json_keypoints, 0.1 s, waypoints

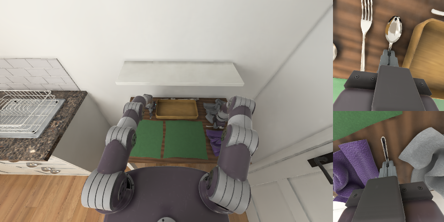R 511 -388 12, 1 -1 -100, 99 -11 1, 5. L 681 136 16, 34 1 -94, 4 -100 0, 7. Base. Head 0 52. Camera 20 -1 845, 61 0 -79, 0 -100 0
{"right": {"points": [509.5, -387.2, 132.2, 498.5, -386.6, 12.1, 523.8, -389.4, 12.4]}, "left": {"points": [640.1, 133.9, 129.0, 681.0, 122.2, 16.0, 680.0, 149.1, 16.1]}, "base": [0.0, 0.0, 0.000], "head": [0.001, 0.908]}

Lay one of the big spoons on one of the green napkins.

{"right": {"points": [508.9, -386.2, 139.0, 498.2, -386.1, 18.8, 523.1, -388.9, 19.2]}, "left": {"points": [616.2, 132.9, 155.9, 657.1, 122.7, 42.8, 656.2, 147.7, 43.0]}, "base": [-0.1, -0.1, 0.000], "head": [0.012, 0.904]}
